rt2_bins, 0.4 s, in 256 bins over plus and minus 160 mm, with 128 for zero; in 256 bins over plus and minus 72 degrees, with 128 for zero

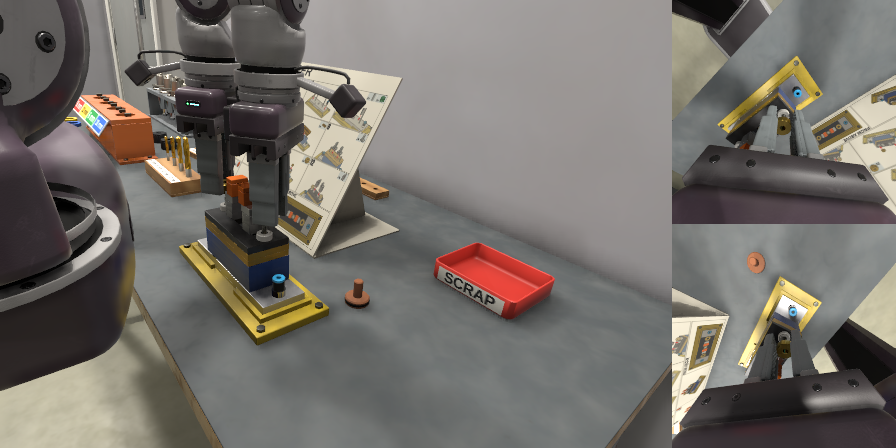R 302 -54 129, 0 0 -100, -76 -65 0, 22. L 288 65 129, 0 1 -100, 75 66 1, 22. Base. Camera 90 -442 317, 57 71 -42, 80 -60 6

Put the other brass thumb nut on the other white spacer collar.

0 129 129 126 128 128 128 255 129 128 126 128 128 128 255 128 128 128
